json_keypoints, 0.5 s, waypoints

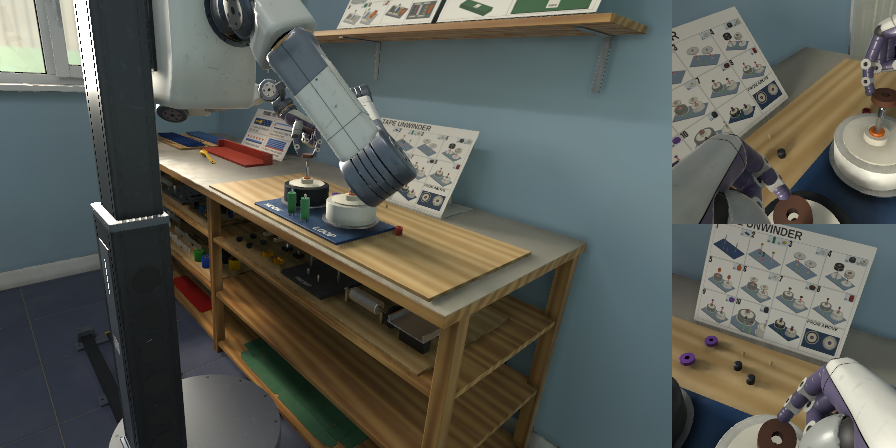R 433 -98 983, 0 44 -90, 100 0 0, 17, tips 15 24 124, 15 68 125, 7 45 63, -10 43 56, -22 42 51. L 434 117 981, -22 -39 -90, -87 50 0, 18, tips 16 -22 124, 15 -67 125, 7 -45 63, -10 -43 56, -22 -42 51. Base. Camera -333 -915 1208, 62 71 -33, 77 -64 5
{"right": {"points": [433.3, -151.2, 1091.1, 414.4, -98.5, 983.3, 451.6, -98.4, 983.2], "thumb": [15.3, 24.3, 124.2], "index": [14.8, 67.9, 125.4], "middle": [6.8, 44.9, 62.8], "ring": [-9.8, 43.2, 56.0], "little": [-22.1, 42.2, 50.6]}, "left": {"points": [460.7, 163.0, 1088.9, 417.7, 126.2, 981.4, 450.9, 107.2, 981.4], "thumb": [16.2, -22.5, 124.2], "index": [14.8, -66.7, 125.2], "middle": [6.6, -44.7, 63.2], "ring": [-10.5, -42.7, 56.1], "little": [-22.0, -41.7, 50.8]}, "base": [0.0, 0.0, 0.000]}

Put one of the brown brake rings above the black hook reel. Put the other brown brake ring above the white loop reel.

{"right": {"points": [432.3, -150.8, 1084.4, 420.8, -98.0, 976.7, 443.5, -98.0, 976.7], "thumb": [16.3, 28.3, 123.1], "index": [15.8, 63.9, 124.4], "middle": [6.8, 43.9, 65.7], "ring": [-9.8, 41.9, 58.2], "little": [-21.1, 41.1, 52.7]}, "left": {"points": [459.7, 162.2, 1082.9, 423.7, 121.4, 975.4, 443.6, 110.0, 975.5], "thumb": [16.3, -28.8, 123.2], "index": [15.9, -61.3, 124.0], "middle": [6.6, -44.7, 65.2], "ring": [-10.5, -42.7, 58.1], "little": [-21.0, -40.6, 52.8]}}
